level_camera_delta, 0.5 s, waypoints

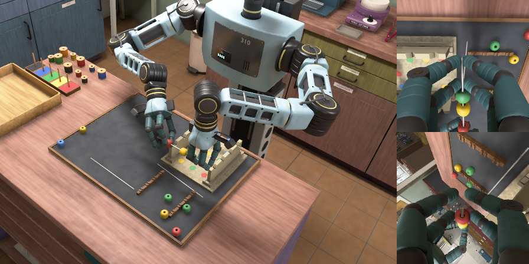R -41 820 849, 19 56 -81, 42 70 58, 6, tips 19 -13 129, 19 10 128, -19 17 130, -19 -18 130. L 79 807 769, 5 100 -3, -60 0 -80, 0, tips 19 7 131, 19 -9 131, -19 -8 131, -19 8 131. Base. Camera 949, 5 67 74, 100 -8 0

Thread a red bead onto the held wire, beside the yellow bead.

R508500495500501501499t500500500i500500500m500492497r500508498 L500499500499501501500t500496498i500506497m500506497r500494497 B500500500
